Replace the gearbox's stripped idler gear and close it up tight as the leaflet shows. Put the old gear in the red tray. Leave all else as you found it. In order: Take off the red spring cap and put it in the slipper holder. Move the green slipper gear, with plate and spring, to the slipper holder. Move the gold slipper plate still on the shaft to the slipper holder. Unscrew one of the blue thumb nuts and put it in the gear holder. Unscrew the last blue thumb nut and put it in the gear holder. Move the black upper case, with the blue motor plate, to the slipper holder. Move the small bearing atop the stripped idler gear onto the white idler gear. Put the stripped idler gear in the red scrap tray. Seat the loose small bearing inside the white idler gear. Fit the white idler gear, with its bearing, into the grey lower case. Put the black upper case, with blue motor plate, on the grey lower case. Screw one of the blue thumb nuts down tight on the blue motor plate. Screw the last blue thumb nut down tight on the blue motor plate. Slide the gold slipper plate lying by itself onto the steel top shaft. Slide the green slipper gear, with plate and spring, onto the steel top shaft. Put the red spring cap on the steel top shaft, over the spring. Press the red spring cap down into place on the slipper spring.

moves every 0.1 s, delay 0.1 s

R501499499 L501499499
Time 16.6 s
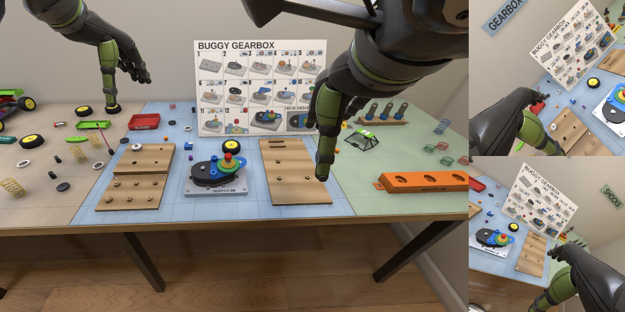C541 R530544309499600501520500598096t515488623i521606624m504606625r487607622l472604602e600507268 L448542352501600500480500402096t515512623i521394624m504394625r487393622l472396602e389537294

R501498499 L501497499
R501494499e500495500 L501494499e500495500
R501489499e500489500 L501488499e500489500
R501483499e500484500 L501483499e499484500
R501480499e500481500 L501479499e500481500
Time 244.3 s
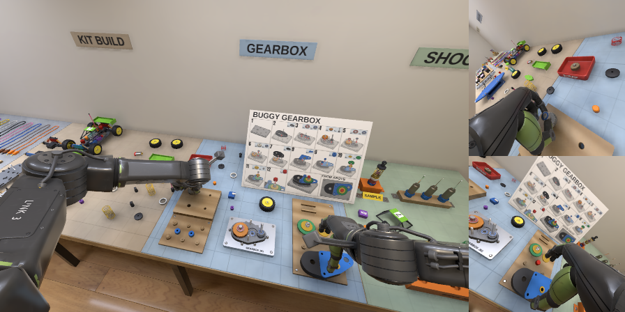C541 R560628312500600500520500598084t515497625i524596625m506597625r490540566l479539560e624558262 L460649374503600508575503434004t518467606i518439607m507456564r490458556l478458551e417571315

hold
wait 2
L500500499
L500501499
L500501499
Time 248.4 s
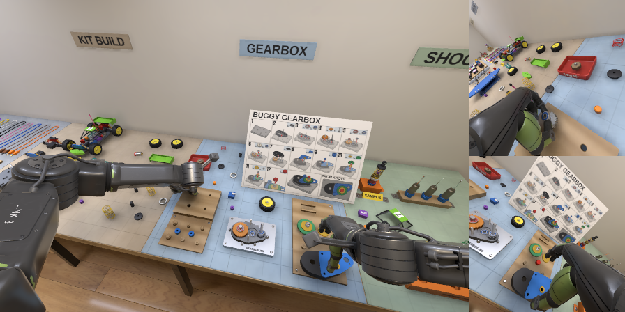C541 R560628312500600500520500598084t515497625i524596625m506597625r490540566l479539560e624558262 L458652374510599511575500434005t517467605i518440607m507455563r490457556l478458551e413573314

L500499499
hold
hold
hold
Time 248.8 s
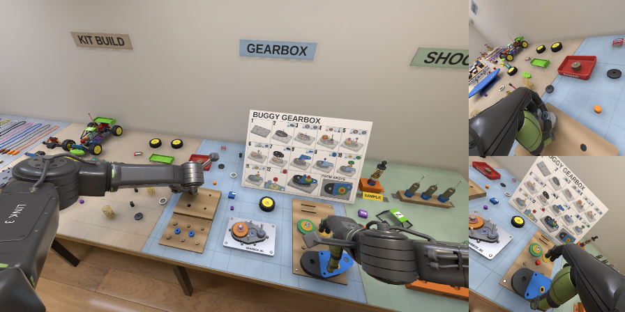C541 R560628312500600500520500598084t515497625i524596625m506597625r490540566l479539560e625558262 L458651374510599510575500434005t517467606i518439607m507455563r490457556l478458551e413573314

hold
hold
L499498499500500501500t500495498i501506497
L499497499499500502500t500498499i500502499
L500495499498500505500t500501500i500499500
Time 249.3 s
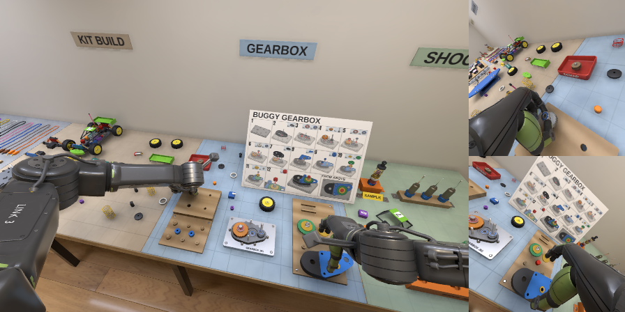C541 R560628312500600500520500598084t515497625i524596625m506597625r490540566l479539560e624558262 L458651374509599510575500434005t517467606i518439607m507455563r490457556l478458551e413573314

L499494499497500509500t500503501i500497500
L499494499497500510500t500504500i500497500
L500494499497500508500
L500495499498500505500m500501503r500501502l500501501
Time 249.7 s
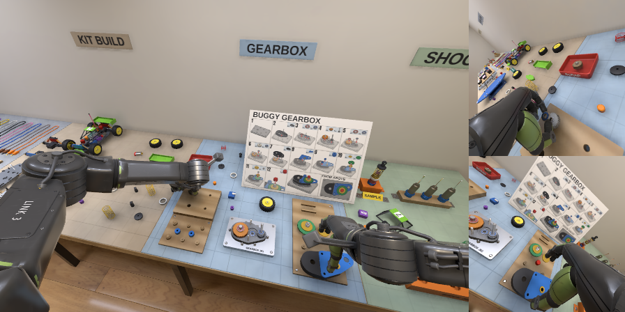C541 R560628312500600500520500598084t515497625i524596625m506597625r490540566l479539560e624558262 L457649374497600506575506434010t517470606i518436607m507455563r490457556l478458551e418571316

Lt500501500i500499500m500502506
Lm500502507r500502506l501502505
Lm500501507r500501504l500501504
Lm500500505
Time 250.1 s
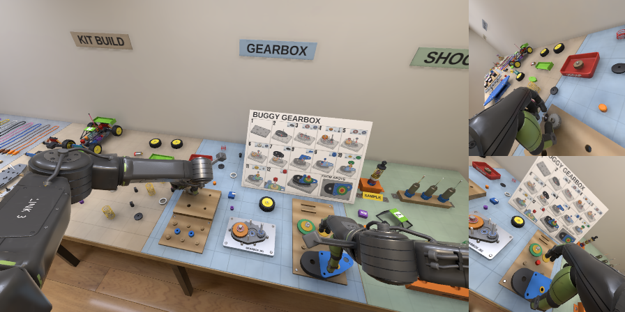C541 R560628312500600500520500598084t515497625i524596625m506597625r490540566l479539560e624558262 L457649374494600505575508434011t517472606i518435607m507457569r490459560l479460554e419571316

Lr500500502l500500502
Lm499499502
Lr500500502
Lt499503500i499497500m500500501r500500502l500500502
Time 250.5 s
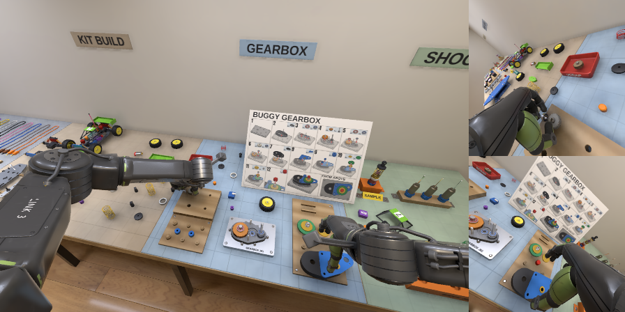C541 R560628312500600500520500598084t515497625i524596625m506597625r490540566l479539560e624558262 L457649374494600505575507434011t517472606i518435607m506456574r490459563l478460557e419571316

L500499499498503502500t500503500r500500502
L499498499495505506500r500500502
L499497500493508509500l501500501
L499496500492509510500
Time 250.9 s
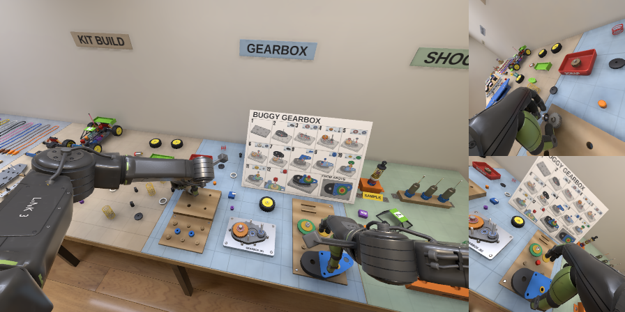C541 R560628312500600500520500598084t515497625i524596625m506597625r490540566l479539560e625558262 L457648373488599500571508430015t517475606i517432607m506457574r490459566l478460559e420571317

L499496499492510510500l501501501
L499497498493511510500
L498498498494511510500
L499498499494512509500
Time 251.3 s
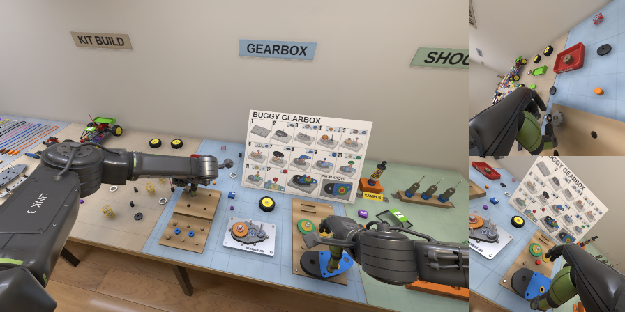C541 R560628312500600500520500598084t515497625i524596625m506597625r490540566l479539560e624558262 L456647373473596491557509419016t517475606i517432607m506457574r490459566l479461560e424569319

L499499499494512509500
L498499499495512510500
L498500499496513510500
L498500499497514509500
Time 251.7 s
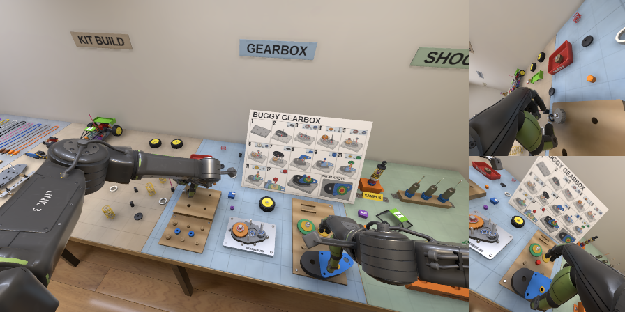C541 R560628312500600500520500598084t515497625i524596625m506597625r490540566l479539560e624558262 L455647373456589490538508408016t517475606i517432607m506457574r490459566l479461560e427567320

L498500499497514508500
L498500499497513508500
L498500499497511507500
L499500499498508505500
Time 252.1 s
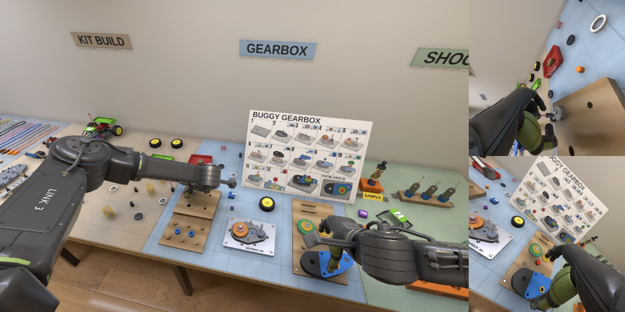C541 R560628312500600500520500598084t515497625i524596625m506597625r490540566l479539560e624558262 L454647373445584495521507402016t517475606i517432607m506457574r490459566l479461560e427566320

L499499499499505502500
hold
hold
hold
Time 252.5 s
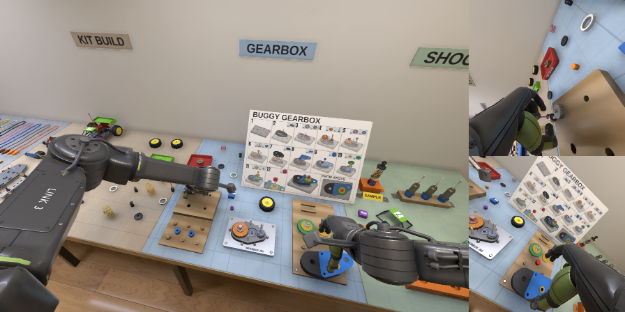C541 R560628312500600500520500598084t515497625i524596625m506597625r490540566l479539560e624558262 L453647373443582497514506401016t517475606i517432607m506457574r490459566l479461560e427566320

hold
L497502499501499500500
L494506499
L493508499
L494508499
L496507499
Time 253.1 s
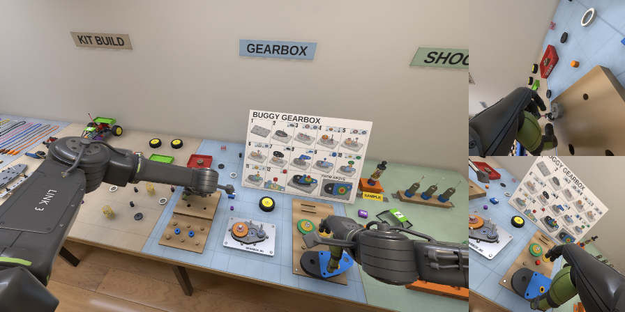C541 R560628312500600500520500598084t515497625i524596625m506597625r490540566l479539560e624558262 L452649373443582497515507401016t517475606i517432607m506457574r490459566l479461560e426567320

L498505499
L500503499
hold
hold
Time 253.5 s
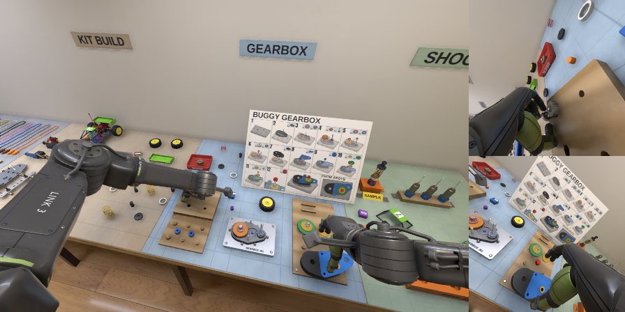C541 R560628312500600500520500598084t515497625i524596625m506597625r490540566l479539560e624558262 L451652373443582497515507401016t517475606i517432607m506457574r490459566l479461560e426568319

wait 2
Lt500495500i500505500
L500499499
Li500505500
Li500505500
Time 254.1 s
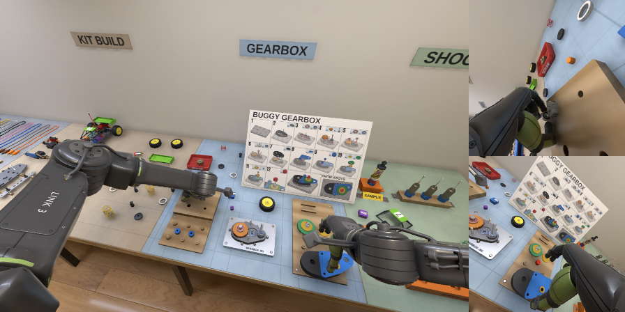C541 R560628312500600500520500598084t515497625i524596625m506597625r490540566l479539560e624558262 L451652373443582497515507401009t517471606i518436608m506457574r490459566l479461560e426569319

Lt500499500i500505500
Lt500498500i500505500
Lt500501500i500501500
Lt500499499i500502498m500500499r500500499l500500498
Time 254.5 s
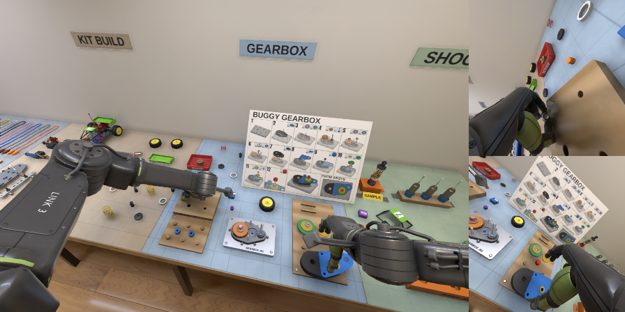C541 R560628312500600500520500598084t515497625i524596625m506597625r490540566l479539560e624558262 L451652373443582497515507401006t517470606i518440608m506457574r490459566l479461560e426569320

Lt501497499i501503498m500500497r500500497
Lt501496498i501504498l501500497
Lm500500497r500500497
Lt500497499m500500497r500500497l501499497
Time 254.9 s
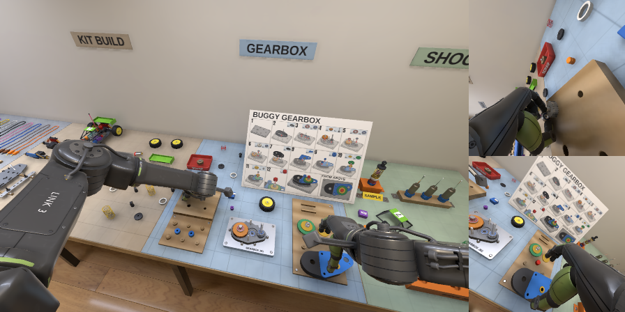C541 R560628312500600500520500598084t515497625i524596625m506597625r490540566l479539560e624558262 L451652373443582497515507401005t518468606i518440608m507457571r490460563l479461557e426569320

Lm500500497r500500497
Lm500500497r500500497l500500498
Lm500500497r500499497l500500498
hold
Lm500499498l500499499
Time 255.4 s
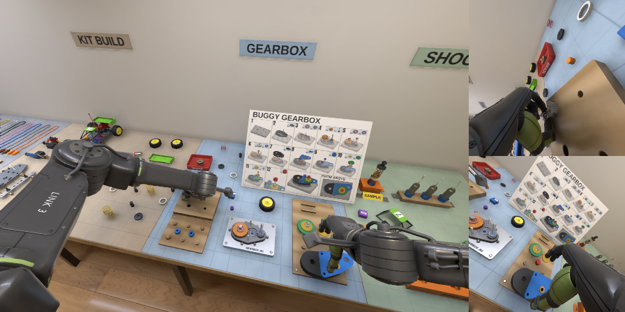C541 R560628312500600500520500598084t515497625i524596625m506597625r490540566l479539560e624558262 L451652373443582497515507401005t518468606i518440608m507456566r490459558l479460553e426569320

hold
Lm500499499r499499499l500499499
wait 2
L500495499
L500491498
L502487498501500498500
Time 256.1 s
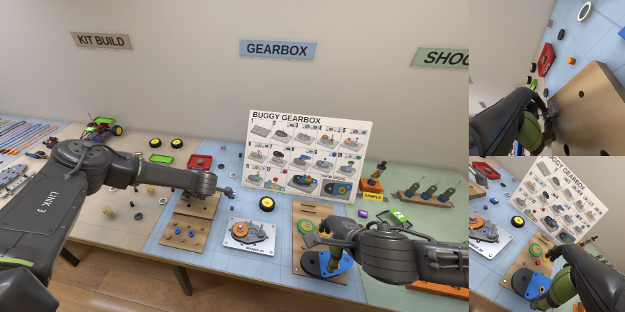C541 R560628312500600500520500598084t515497625i524596625m506597625r490540566l479539560e624558262 L451651373443582497515507401005t518468606i518440608m507455565r490458558l478459552e426568319

L504486496501500495500
L507490493502499490500
L510494490503498486500
L512497489503498483500
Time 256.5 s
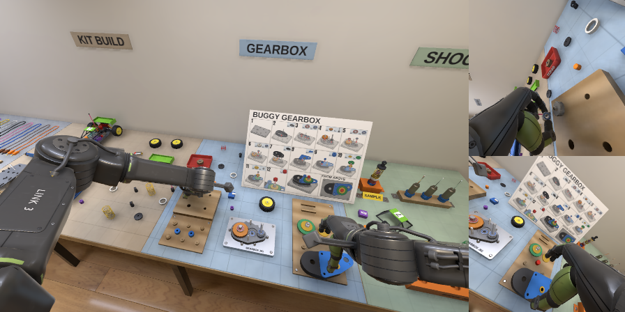C541 R560628312500600500520500598084t515497625i524596625m506597625r490540566l479539560e624558262 L454647371452588499517508402005t518468606i518440608m507455565r490458558l478459552e422565319

L513498488503498482500
L513500488503497482500
L513501489504497482500
L512504488504497482500
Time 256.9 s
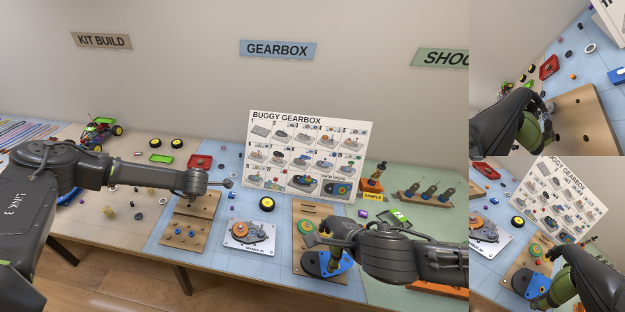C541 R560628312500600500520500598084t515497625i524596625m506597625r490540566l479539560e625558262 L460648367476597502522508403005t518468606i518440608m507455565r490458558l478459552e415565316

L512505489504496482500
L512506489504496483500
L512505490504497484500
L508504492503498488500
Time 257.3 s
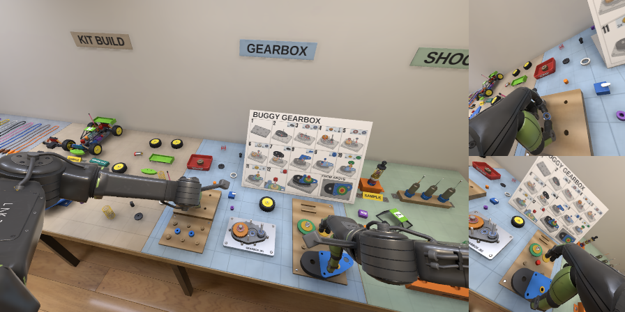C541 R560628312500600500520500598084t515497625i524596625m506597625r490540566l479539560e625558262 L467651363501600508529507405005t518468606i518440608m507455565r490458557l478459552e409569312

L505502495502499493500
L503501497501499496500
L501500498
hold
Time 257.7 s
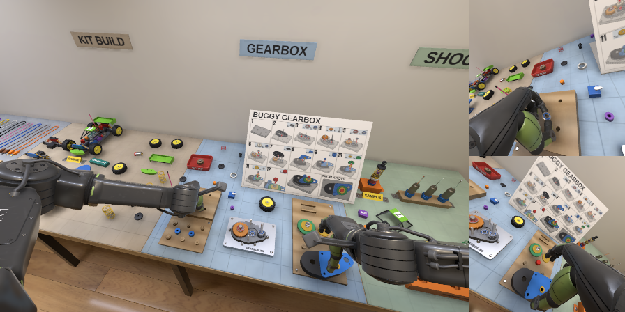C541 R560628312500600500520500598084t515497625i524596625m506597625r490540566l479539560e625558262 L469652361511599511532507405005t518468606i518440608m507455565r490458557l478459552e406572310

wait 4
L500500499
L500501499
L500502499
L500502499501500501500
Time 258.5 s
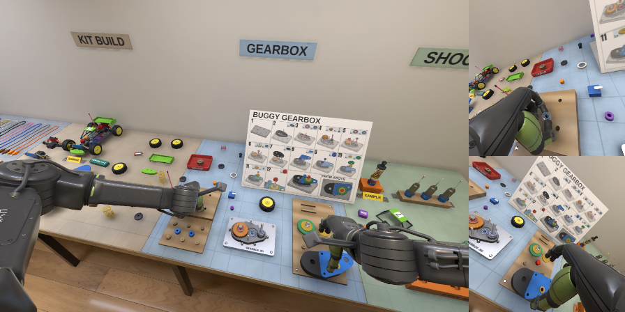C541 R560628312500600500520500598084t515497625i524596625m506597625r490540566l479539560e625558262 L469652361511599511532507405005t518468606i518440608m507455565r490458557l478459552e406572310

L500501499
L500501500
L500502500
L500502499
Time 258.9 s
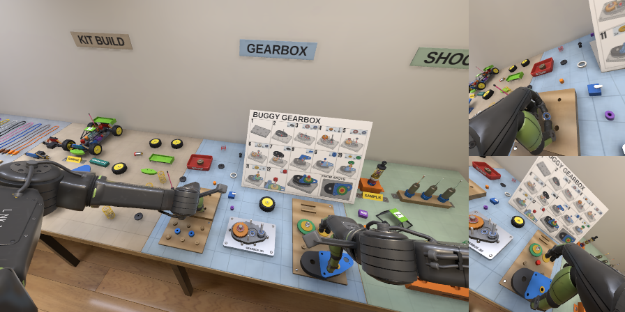C541 R560628312500600500520500598084t515497625i524596625m506597625r490540566l479539560e625558262 L469654361510599511532508405005t518468606i518440608m507455565r490458557l478459552e407573310

L499502498
L498502498
L500499499
hold
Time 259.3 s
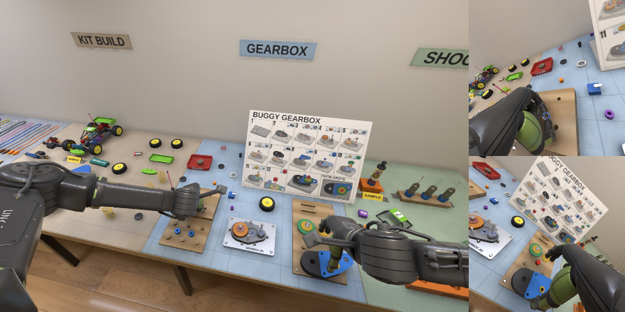C541 R560628312500600500520500598084t515497625i524596625m506597625r490540566l479539560e624558262 L469654361511599512532508405005t518467606i518439608m507455565r490458557l478459552e407573310

hold
hold
hold
hold
Lt499498499
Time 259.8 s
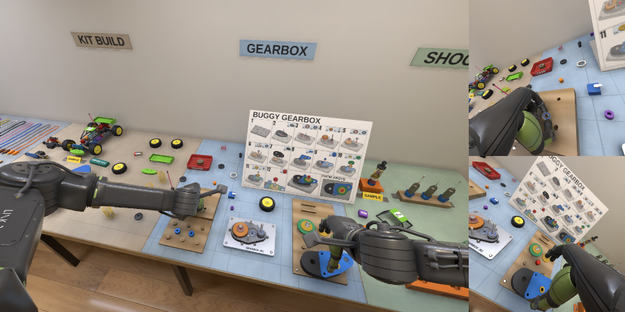C541 R560628312500600500520500598084t515497625i524596625m506597625r490540566l479539560e625558262 L469654361510599511532508405005t518467606i518439608m507455565r490458557l478459552e407573310

L499498499500501501500t499499499i500502499
L499497499499501502500t500501500i500499500
L499497499498500504500t501503500i500498500
L499496499498499506500t501505500i500496500
